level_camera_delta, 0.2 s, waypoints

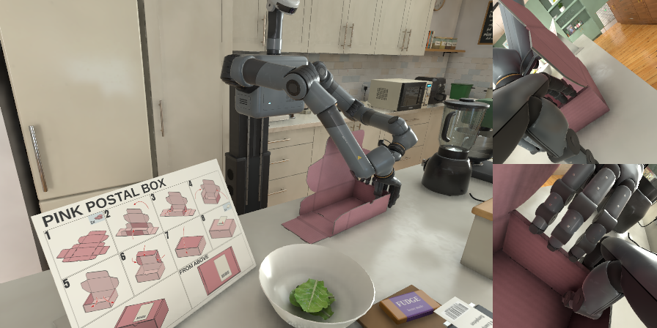R 509 508 1003, 1 100 0, 79 -1 62, 5, tips 18 28 123, 24 49 124, 6 49 125, -13 48 120. L 504 463 1092, -23 95 -20, 76 30 57, 96, tips 17 12 122, 29 -106 123, 6 -107 125, -18 -107 121. Base. Camera 1448, 1 35 94, 100 -2 0

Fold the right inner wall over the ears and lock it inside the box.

R500501500500500500495t502512497i500493497m500498499r500500500 L501507501503500498490t500501499i499512503m500508502r500500500 B500500500
